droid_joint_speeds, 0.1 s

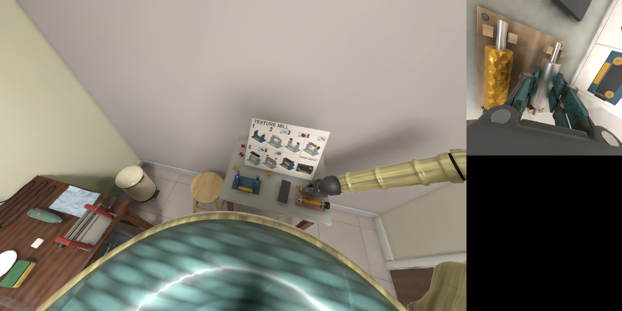R joints 108 44 21 120 32 37 19, 617 -323 38, 37 0 -93, 93 -1 37, 28. Torso joints 821. Camera 124 17 862, 60 15 -78, 24 -97 0

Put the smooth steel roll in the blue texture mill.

[0.16, -0.01, -0.06, 0.09, 0.09, 0.00, -0.04, 0.82, 0.001]
